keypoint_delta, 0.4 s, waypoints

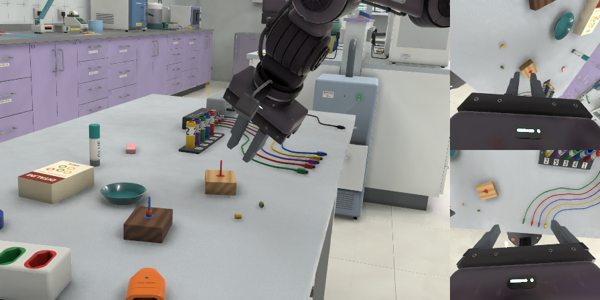R 98 91 1019, 0 100 0, 11 0 99, 110. L 38 203 766, -27 82 51, -77 -50 40, 22. Camera 313, 1 26 96, 100 -5 0

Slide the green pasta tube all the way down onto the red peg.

R500500500501500499500500499 L504545504554497529573464554
